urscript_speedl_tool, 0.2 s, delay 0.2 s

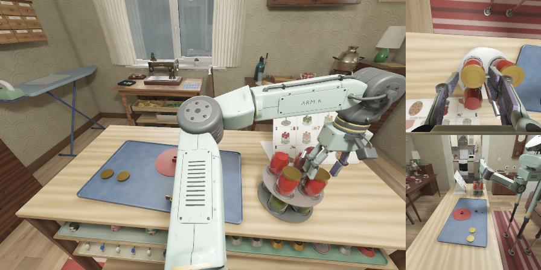R 351 354 330, 0 100 0, -100 0 3, 61. Base. Camera 559, 0 57 82, 100 0 0

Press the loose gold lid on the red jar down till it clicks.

speedl(in_tool([0.000, 0.000, -0.010, 0.00, 0.00, 0.00]), a=5)
rq_move(126)
set_base([0.000, 0.000, 0.00])
